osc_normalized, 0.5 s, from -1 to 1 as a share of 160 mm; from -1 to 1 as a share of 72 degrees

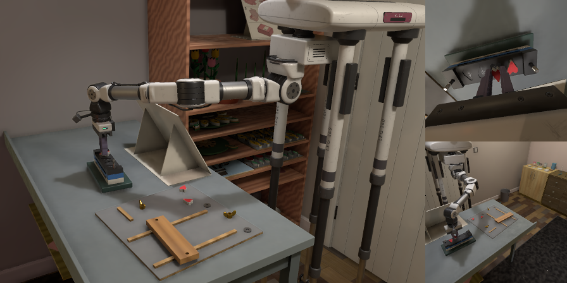R 823 -288 102, -1 0 -100, 0 -100 0, 17. Base. Camera 1135 1133 677, -45 -82 -35, -88 47 3

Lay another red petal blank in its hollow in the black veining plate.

[0.000, 0.001, -0.050, -0.002, -0.002, -0.004, 0.73, 0.000, 0.000, 0.000]
